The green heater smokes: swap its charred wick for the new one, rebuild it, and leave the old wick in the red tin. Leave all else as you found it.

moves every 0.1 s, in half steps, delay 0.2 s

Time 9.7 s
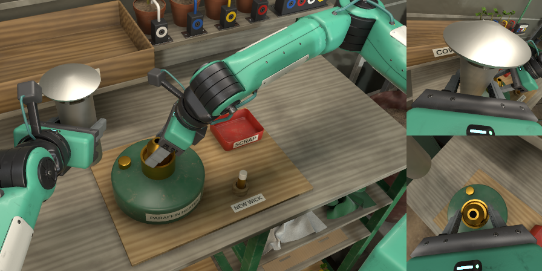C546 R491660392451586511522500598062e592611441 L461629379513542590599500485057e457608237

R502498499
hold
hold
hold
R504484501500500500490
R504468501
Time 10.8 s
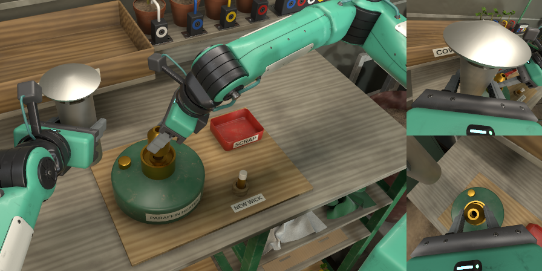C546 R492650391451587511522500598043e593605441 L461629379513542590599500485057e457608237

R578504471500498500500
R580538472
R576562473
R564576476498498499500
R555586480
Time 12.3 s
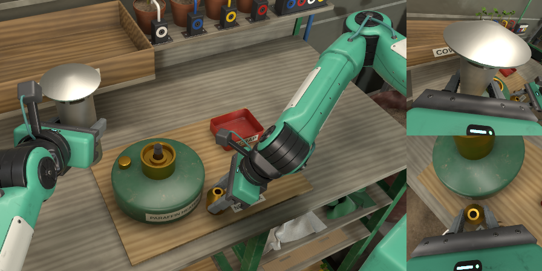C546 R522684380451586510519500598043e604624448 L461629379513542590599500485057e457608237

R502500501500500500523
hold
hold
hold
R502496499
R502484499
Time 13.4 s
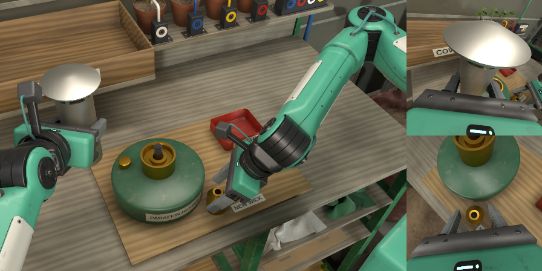C546 R521677380451587510519500598066e604620448 L461629379513542590599500485057e457608237

R431428527499502502500
R422440529499502502497
R421454533502504501500
R424464529
R444476522
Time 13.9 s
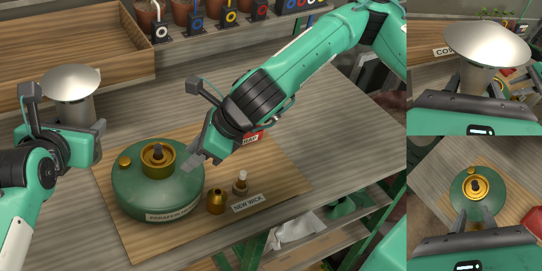C546 R505657386451587510521500598038e599609445 L460629379513542590599500485057e457608237

R467486514
R488494507
R498496501499502502500
hold
hold
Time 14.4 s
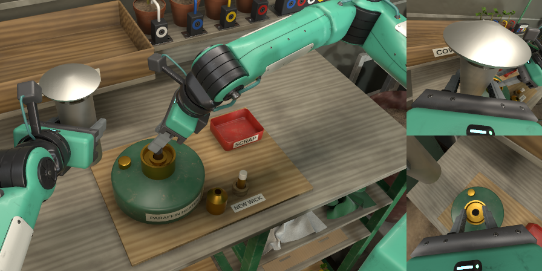C546 R492652391452587511522500598038e592606441 L460629379513542590599500485057e457608237

R504508499
R504516499500500500496
R502524501
R502528501500500500495
R502526499
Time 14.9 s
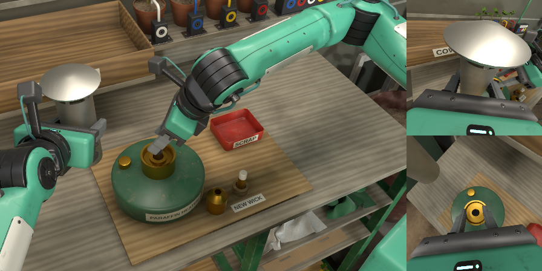C546 R491654391451587511523500597036e592607441 L461629379513542590599500485057e457608237

R504520499
R504510499
hold
hold
R502496501499500502480
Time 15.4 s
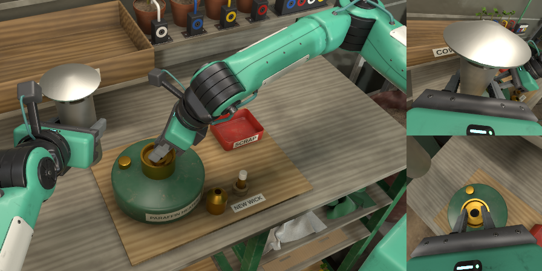C546 R491660391452587511523500597031e592611441 L461629379513542590599500485057e457608237

hold
hold
hold
hold
hold
R504498499500500500492
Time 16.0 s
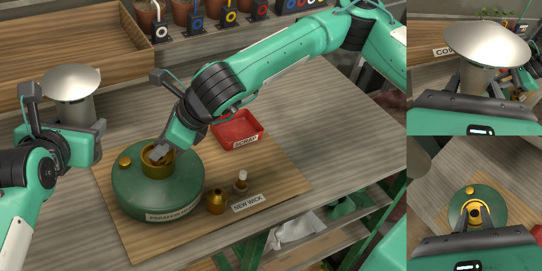C546 R491660392451586511523500597017e592611441 L461629379513542590599500485057e457608237

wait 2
R502486501
R502470501500504500500
R504454501500506500500
R504444501500508500500
R507438504500508500500
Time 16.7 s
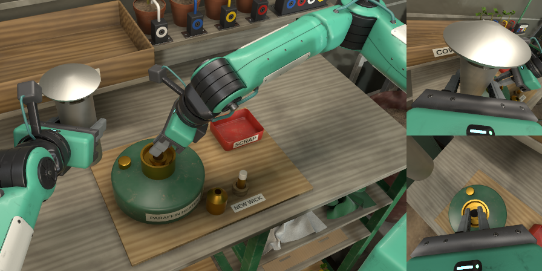C546 R491657392451586512524500597016e592609441 L461629379513542590599500485057e457608237

R515438512500510500500
R533452530500510500500
R550470545500512500500
R565494559500512500500
R573514567500514500500
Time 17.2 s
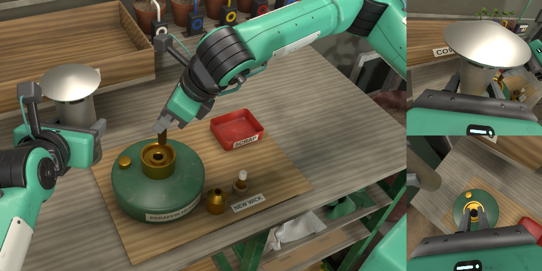C546 R495642395453587516532500595016e595601442 L460629379513542590599500485057e457608237

R574528570500514500500
R574534565500514500500
R572538563500514500500
R570542562501514498500e575520522
R570546564501516498500
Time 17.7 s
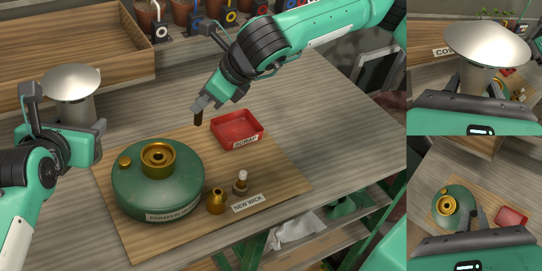C546 R513647412454586522544500590016e616604451 L461629379513542590599500485057e458608237

R566546561500514500500
R565548559500514500500
R558544553500512500500
R542532536500508500500
R527518524500506500500
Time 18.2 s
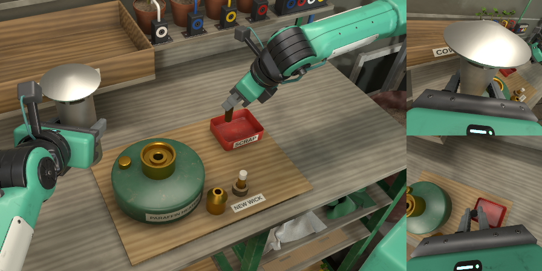C546 R530658427458587527554500584016e637611456 L461629379513542590599500485057e458608237

R514508510
hold
hold
hold
hold
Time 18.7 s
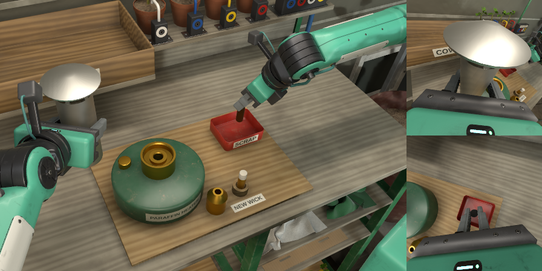C546 R538665435460587529559500581016e645614456 L461629379513542590599500485057e457608237

hold
R501498498
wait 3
R502506499
R502516499
R502530499
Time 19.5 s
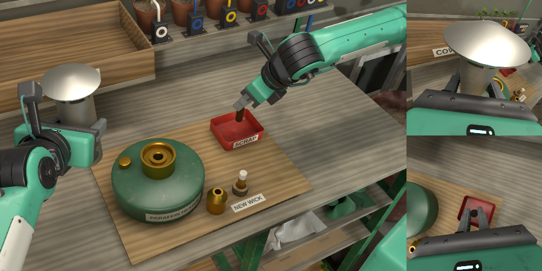C546 R538665435460587529559500581016e645614456 L461629379513542590599500485057e458608237

R502540499
R502538499
R502528499
R502518499
R502514501
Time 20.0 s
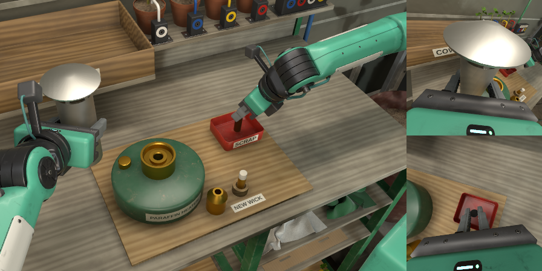C546 R537674435460587530559500581016e644618456 L461629379513542590599500485057e458608237

hold
R504502499
R504500499
hold
R502500499500500500521
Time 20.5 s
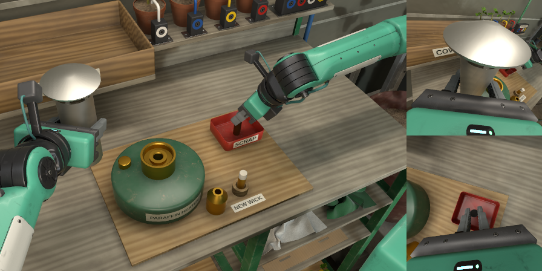C546 R537676435459586530559500581016e644620456 L461629379513542590599500485057e457608237

hold
hold
hold
R502496501
R502482499500498500500
R502466494500494500500e500476500 Le498500506
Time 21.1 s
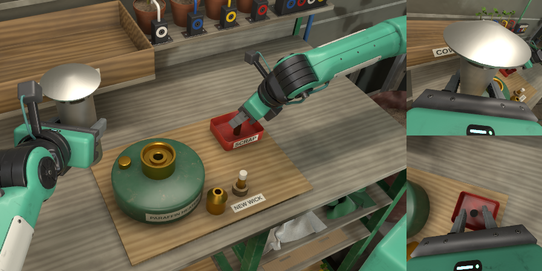C546 R538677434459586530559500581037e644620456 L461629379513542590599500485057e457608237

R502446478500490500500
R501436457500486500500
R501448426500482500500
R502470401500480500500
R501494390500480500500
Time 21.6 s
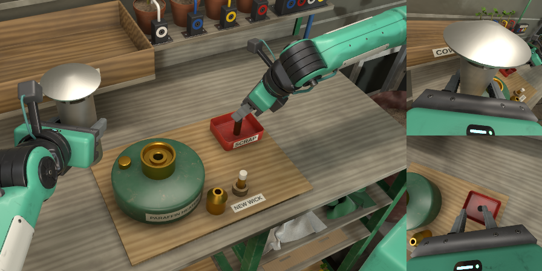C546 R537666430457587527553500585037e644614456 L461629379513542590599500485057e458608237

R501510388500482500500
R502522393500482500500
R503526404500482500500
R505522429498486499500
R504514455498492499500
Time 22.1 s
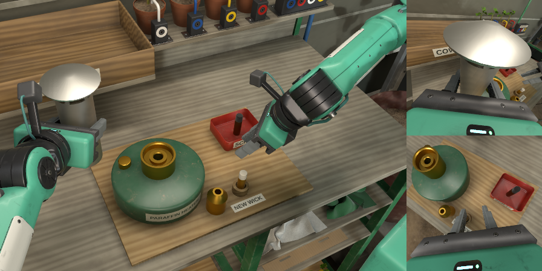C546 R537666399453586518536499593037e629614455 L461629379513542590599500485057e457608237

R503506480500496500500
hold
hold
hold
hold
R502500501
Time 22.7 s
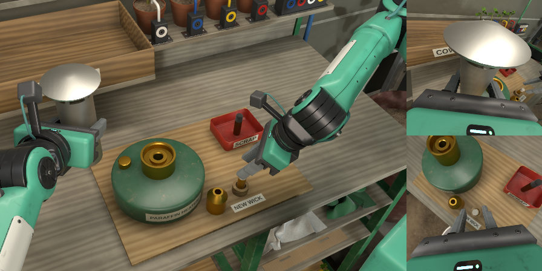C546 R537669391453587516530499595037e621616454 L461629379513542590599500485057e458608237

hold
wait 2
R504506501
R504516501499500502496e504504501
R502526501e502512501
R502530501500500500497
